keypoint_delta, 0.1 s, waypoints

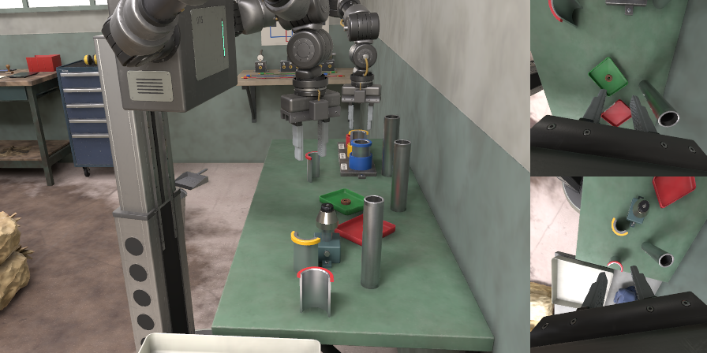R 82 316 948, 0 100 0, 92 0 39, 42. L 275 397 1432, 0 100 0, 95 0 -30, 43. Base. Camera 646, -1 36 93, 100 4 0

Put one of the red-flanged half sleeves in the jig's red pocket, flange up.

R500500500500500499500500500 L500500499504500501495500503 B495500440
